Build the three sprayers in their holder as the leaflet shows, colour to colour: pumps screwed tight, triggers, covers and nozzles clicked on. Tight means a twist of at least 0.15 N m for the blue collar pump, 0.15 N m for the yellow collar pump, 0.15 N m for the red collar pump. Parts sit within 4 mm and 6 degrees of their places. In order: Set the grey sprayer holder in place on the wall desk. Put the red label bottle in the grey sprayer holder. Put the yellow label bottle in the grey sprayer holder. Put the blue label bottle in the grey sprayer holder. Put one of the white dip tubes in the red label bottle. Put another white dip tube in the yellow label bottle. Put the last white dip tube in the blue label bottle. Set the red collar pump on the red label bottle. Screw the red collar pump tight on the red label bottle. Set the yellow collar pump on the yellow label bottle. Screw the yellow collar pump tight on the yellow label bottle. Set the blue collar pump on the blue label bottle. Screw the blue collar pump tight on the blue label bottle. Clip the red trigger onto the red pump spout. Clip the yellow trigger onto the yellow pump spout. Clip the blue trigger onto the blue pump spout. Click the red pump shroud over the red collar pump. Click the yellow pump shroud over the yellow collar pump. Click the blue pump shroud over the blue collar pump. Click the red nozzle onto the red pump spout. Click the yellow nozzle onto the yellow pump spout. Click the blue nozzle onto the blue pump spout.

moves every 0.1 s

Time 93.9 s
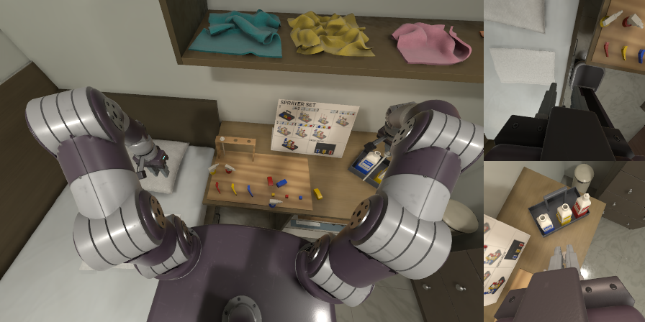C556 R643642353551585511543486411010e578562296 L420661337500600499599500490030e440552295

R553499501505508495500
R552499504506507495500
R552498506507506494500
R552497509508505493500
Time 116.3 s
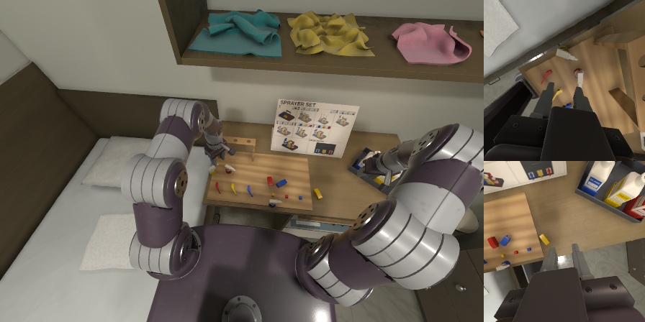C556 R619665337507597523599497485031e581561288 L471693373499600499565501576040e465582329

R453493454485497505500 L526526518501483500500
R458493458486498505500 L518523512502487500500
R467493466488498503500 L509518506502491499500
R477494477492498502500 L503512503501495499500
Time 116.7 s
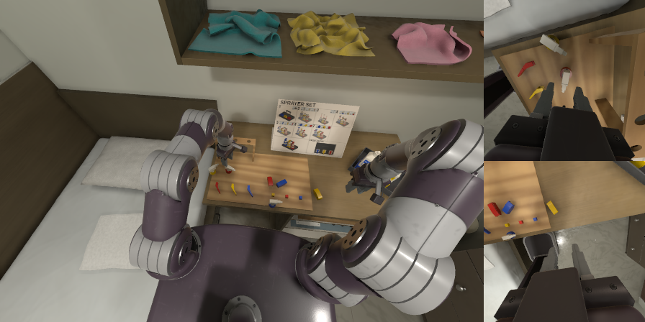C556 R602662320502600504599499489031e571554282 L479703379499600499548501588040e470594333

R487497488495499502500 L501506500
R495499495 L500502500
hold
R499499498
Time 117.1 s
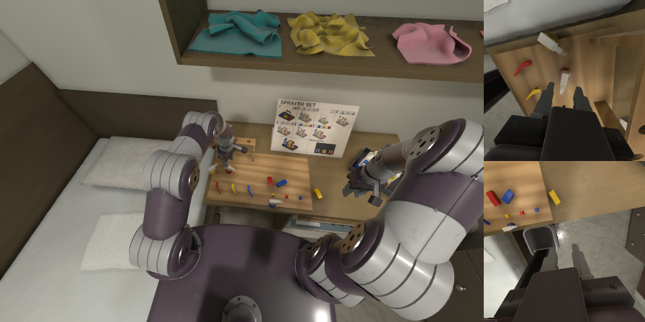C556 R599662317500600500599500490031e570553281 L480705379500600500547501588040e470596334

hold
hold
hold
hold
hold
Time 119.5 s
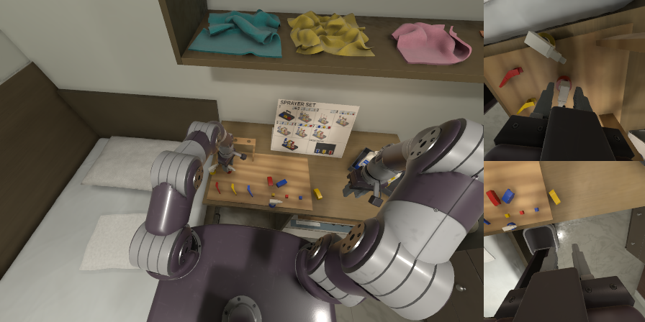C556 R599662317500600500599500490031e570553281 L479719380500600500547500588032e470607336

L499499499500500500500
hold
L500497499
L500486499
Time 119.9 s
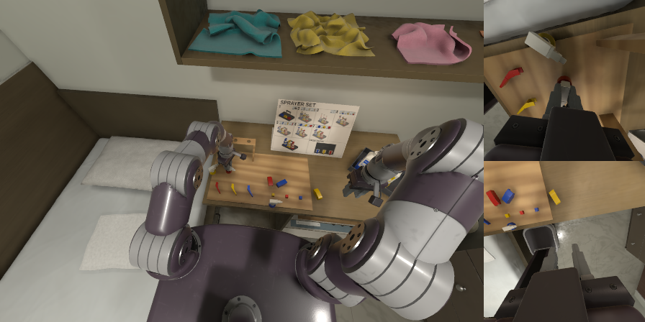C556 R599662317500600500599500490031e570553281 L479719380500600500547500588016e470607336

L501474498500502500500
R499499499 L505466495500510500500
L510463491500519500500
L520462484499526500500
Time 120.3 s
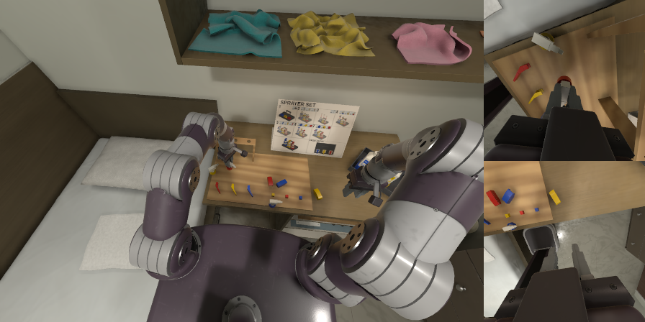C556 R599662317500600500599500490031e570553281 L481705378500600501560499580016e471594333

L529461478499530500500
L535462474499531500500
L536465474499530500500
L529471478499526500500
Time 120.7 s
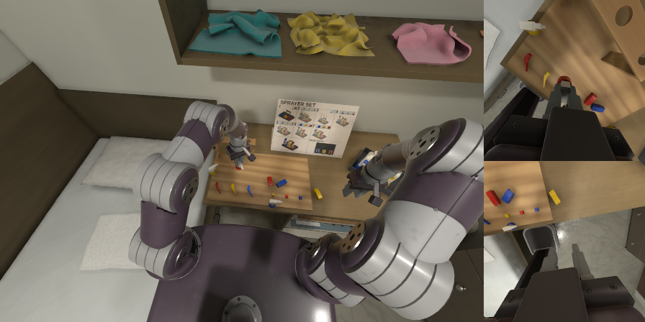C556 R599662317500600500599500490031e570553281 L494691369500600501586499551016e479579324

L520477483499520500500
L511487491499511500500
hold
hold
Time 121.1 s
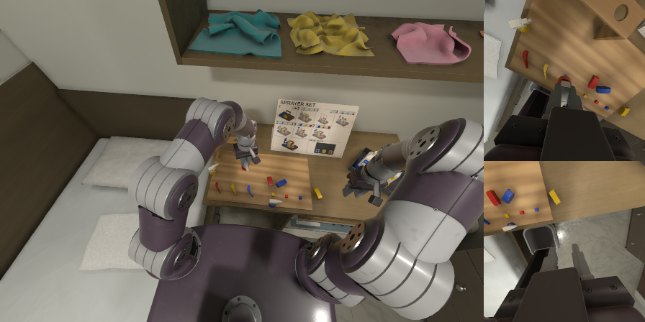C556 R599662317500600500599500490031e570553281 L502683364500600501596500528016e481575320

L499499500
hold
B500497500
B500492500
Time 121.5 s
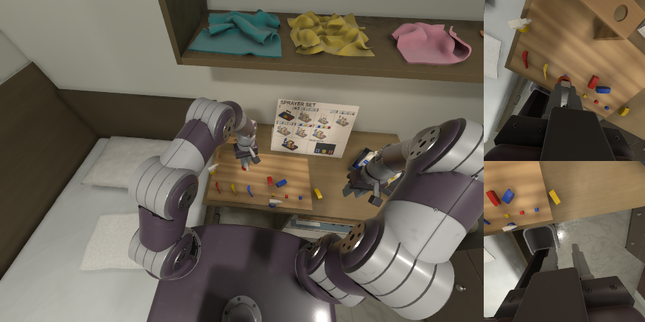C556 R599661317500600500599500490031e571553281 L502683364500600500596500528016e482575320

B500485500
B500479500
B500474500
B500468500
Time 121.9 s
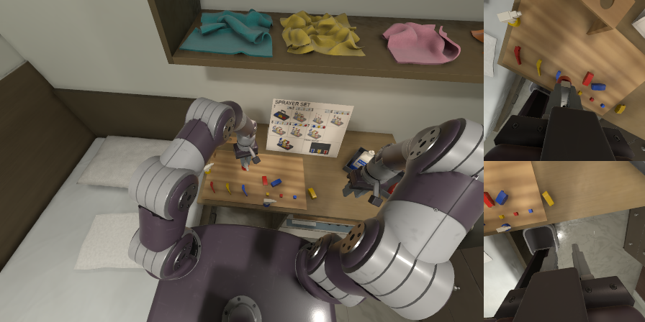C556 R599661317500600500599500490031e571553281 L502683364500600500596500528016e482575320

B500463500
B500458501
B500453501
R501500499 B500449500
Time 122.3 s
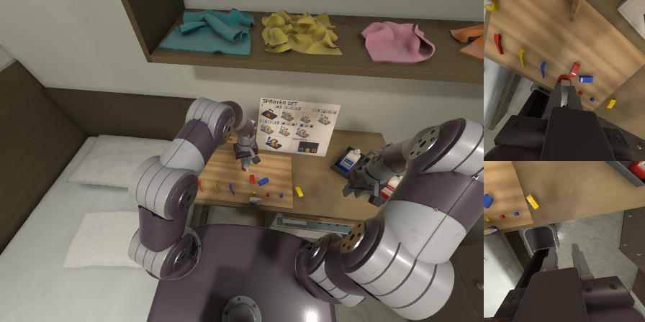C556 R599661317500600500599500490031e574553281 L502683364500600500596500528016e485575320

B500445500
B500441500
B500438500
B501435501
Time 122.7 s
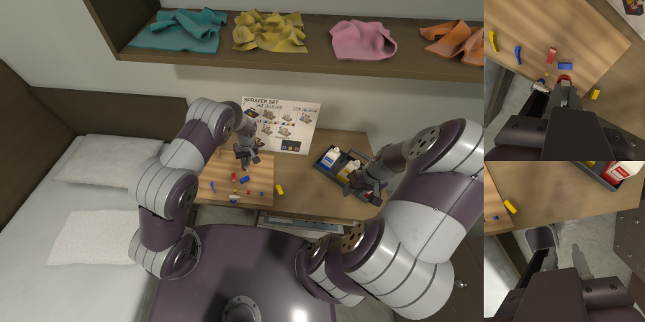C556 R599662317500600500599500490031e574553281 L502683364500600500596500528016e485575320

B501433501
B500432500
B500431500
B500430501
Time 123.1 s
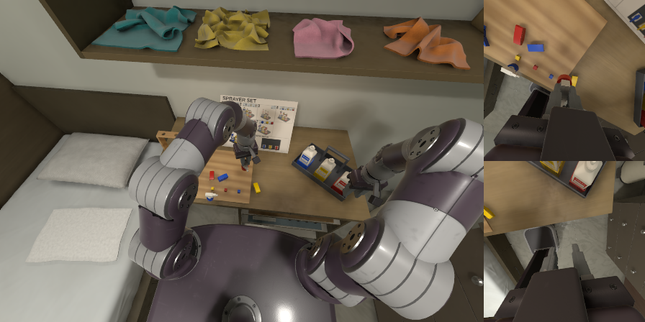C556 R599662317500600500599500490031e570553281 L502683364500600500596500528016e482575320

B500430501
B500430500
B500431500
B500433500
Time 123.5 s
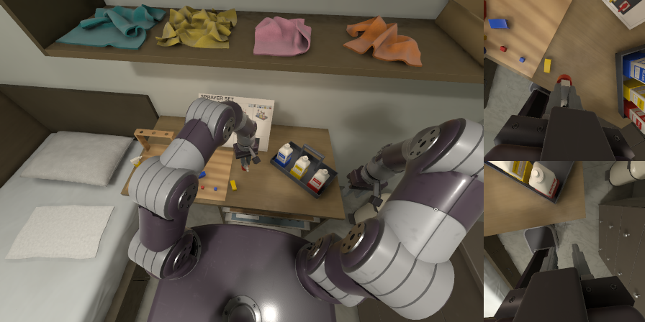C556 R599662317500600500599500490031e570553281 L502683364500600500596500528016e481575320

B500435500
B500437501
B500440501
B500443500
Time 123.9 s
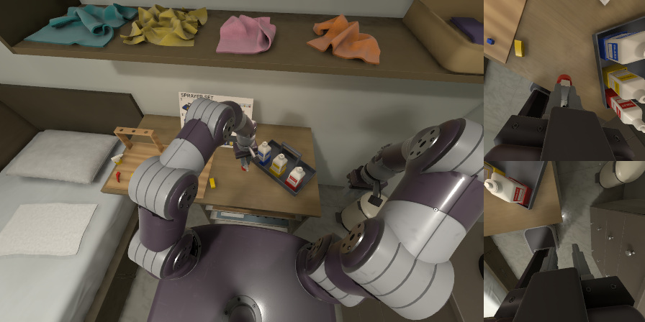C556 R599662317500600500599500490031e573553281 L501683364500600500596500528016e484575320

B500447500
B500452500
B500456500
B500461500
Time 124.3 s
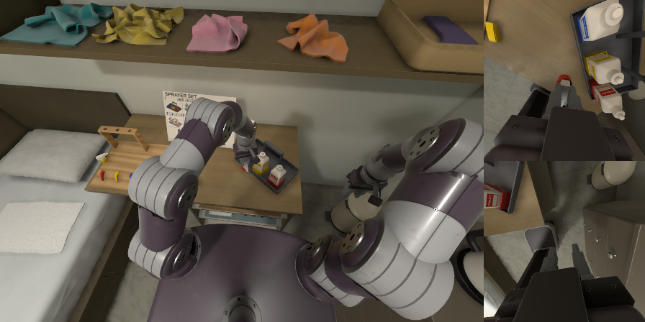C556 R598662317500600500599500490031e569553281 L501683364500600500596500528016e481575320

B500466501
B500472501
B500478500
L498499499 B500483500
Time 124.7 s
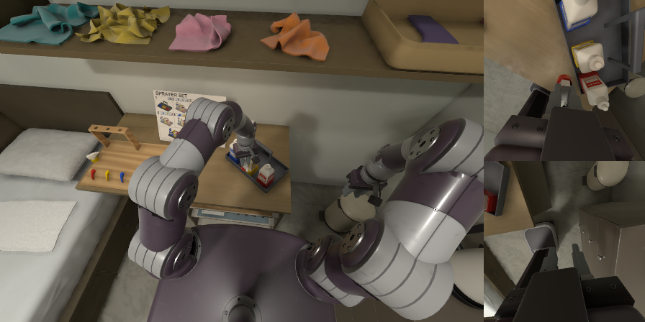C556 R598662317500600500599500490031e569553281 L501683364500600500596500528016e480575320

B500489500
B500495500
hold
hold
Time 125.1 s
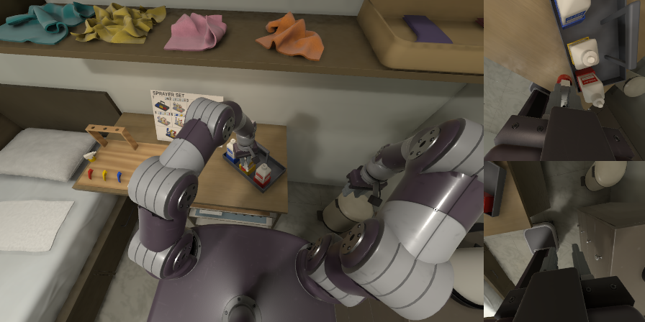C556 R599662317500600500599500490031e569553281 L501683364500600500596500528016e481575320

hold
hold
L513489498500512500500
L527478497500525500500
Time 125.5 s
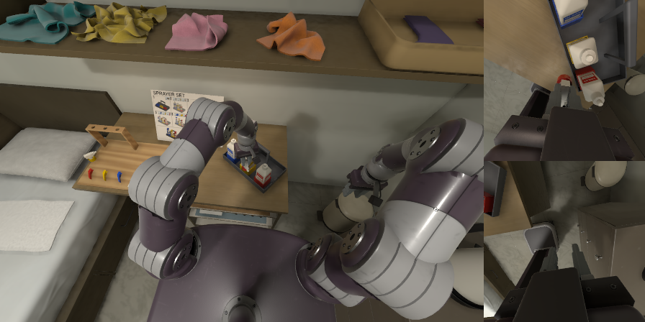C556 R599662317500600500599500490031e570553281 L504681364500600500598500521016e483574319

L536469497500534500500
L540465496499539500500
L537471496499534500500
L528482497499525500500
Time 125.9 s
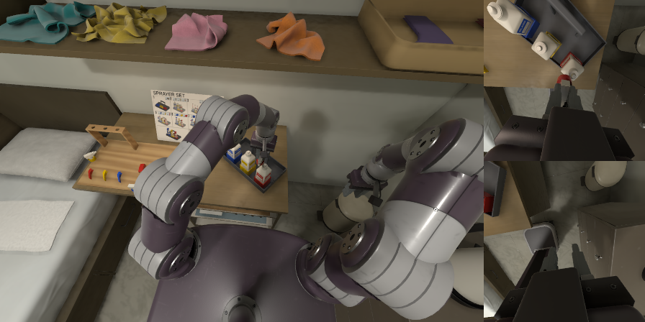C556 R599662317500600500599500490031e570553281 L519669363499600501597501474016e489570315

L517495499500517499500
L508504499500511499500
L503505499500506499500
L500504499
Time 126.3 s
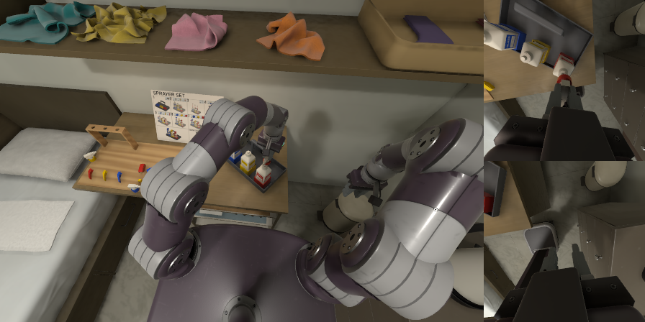C556 R599662317500600500599500490031e570553281 L526668363500600500587500451016e492572315

hold
hold
hold
hold
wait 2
